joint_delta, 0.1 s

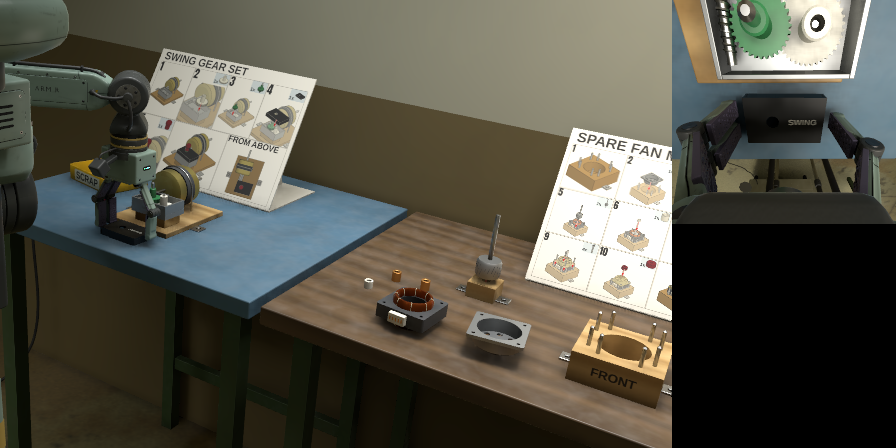R joints -77 102 81 128 -105 -89 -51, 586 69 22, 0 0 -100, -3 -100 0, 96. Torso joints 584. Base. Camera -435 -844 554, 84 41 -34, 47 -88 10

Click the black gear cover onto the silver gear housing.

R499501507502504507500500 T501
